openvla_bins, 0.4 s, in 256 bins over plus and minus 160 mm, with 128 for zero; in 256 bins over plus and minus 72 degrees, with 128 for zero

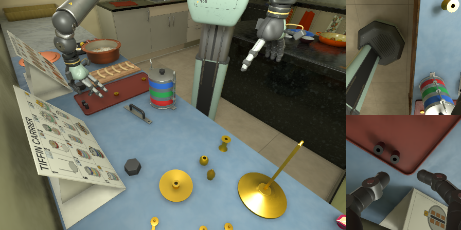R -424 -109 846, -2 74 68, 98 15 -13, 35, tips 0 -27 144, 23 103 129, 0 25 146, -23 103 129. L 311 -189 633, -2 74 67, -82 37 -44, 126, tips 0 86 139, 23 -84 140, 0 -84 140, -23 -84 140. Base. Camera 1456, 2 -75 -67

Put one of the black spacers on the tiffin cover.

115 142 145 127 128 128 71 128 128 128 128 128 128 128 128 128 128 128 128 128 128 128 128 128 128 255 128 128 128 128 128 128 128 128 128 128 128 128 128 128 128
